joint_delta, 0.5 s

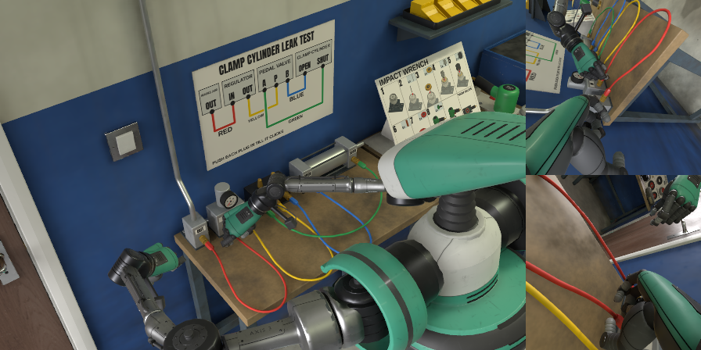R joints 69 -1 -71 51 72 -46 -57, 604 145 33, 40 1 -92, -2 100 1, 14, tips 17 26 108, 17 67 108, 6 43 73, -10 41 62, -22 40 56. L joints 82 74 -87 79 128 -52 -105, 558 394 100, 46 5 -88, -11 99 0, 32, tips 16 -15 109, 16 -79 109, 6 -44 74, -10 -40 66, -21 -39 59. Torso joints 268. Base. Camera -373 671 1139, 66 -43 -62, -58 -81 -6

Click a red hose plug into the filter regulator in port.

R516562506615477457574499t500502499i500499500m500500500r500500503l500500502 L515548501592458524575501t499501500i500499500m500500500l499500500 B500500500
